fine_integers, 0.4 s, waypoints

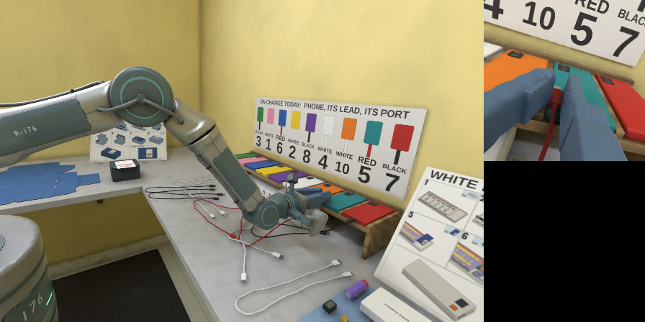R 916 111 125, 94 34 -2, 34 -94 0, 11. Base. Camera 516 -495 426, 20 94 -28, 98 -20 4
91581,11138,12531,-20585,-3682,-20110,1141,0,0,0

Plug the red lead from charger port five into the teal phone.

91250,10679,12997,-20631,-3720,-20028,547,30,-24,5
